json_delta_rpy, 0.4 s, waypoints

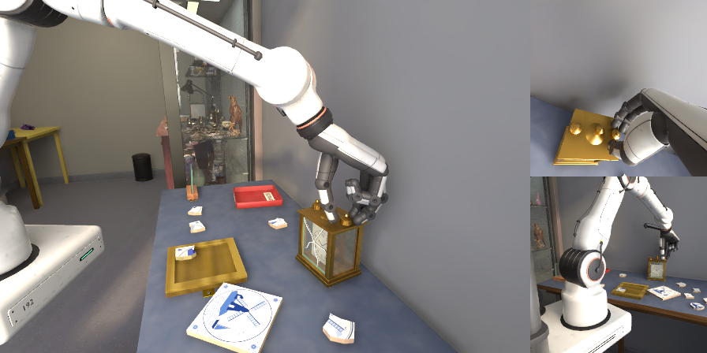R 770 82 158, -1 2 -100, 99 14 -1, 26, tips 21 43 176, 34 90 178, 9 90 178, -14 58 90, -31 55 84. Base. Camera 627 -439 398, -4 95 -30, 100 4 -1

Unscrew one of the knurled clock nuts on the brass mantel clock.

{"arm": {"position": {"x": 0.6, "y": 1.0, "z": 0.4}, "rotation": {"roll": -0.9, "pitch": -0.2, "yaw": -20.6}, "thumb": {"thumb_x": 0.0, "thumb_y": -0.8, "thumb_z": 0.0}, "index": {"index_x": 0.0, "index_y": 0.5, "index_z": 0.0}, "middle": {"middle_x": 0.0, "middle_y": 0.1, "middle_z": 0.0}, "ring": {"ring_x": 0.0, "ring_y": -0.1, "ring_z": 2.2}, "little": {"little_x": 0.3, "little_y": 0.0, "little_z": 0.3}}}
